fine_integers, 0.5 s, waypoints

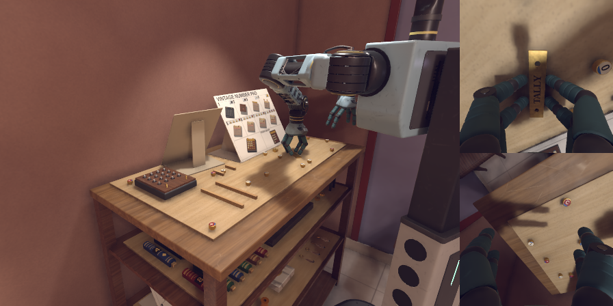R 487 -229 134, 15 0 -99, 0 100 0, 112, tips 19 -66 131, 19 66 131, -19 66 131, -19 -66 131. L 503 28 24, 1 0 -100, 20 98 0, 23, tips 18 20 131, 19 -20 131, -19 -20 131, -19 20 131. Base. Camera -429 790 418, 85 -40 -33, -43 -90 0
48676,-22915,13382,42,29903,-7,11170,1857,-6586,13115,1857,6570,13121,-1857,6571,13121,-1857,-6571,13121,50277,2800,2418,3079,31206,18,2345,1837,1966,13134,1857,-1999,13122,-1857,-1972,13121,-1857,2038,13122,0,0,0

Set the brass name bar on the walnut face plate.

48689,-22908,13376,40,29905,-8,11170,1857,-6583,13117,1857,6567,13123,-1857,6567,13123,-1857,-6567,13123,50295,2784,2370,3080,31199,8,51,1837,1009,12887,1857,-628,12770,-1857,-765,12838,-1857,1056,12848,-6,-22,1
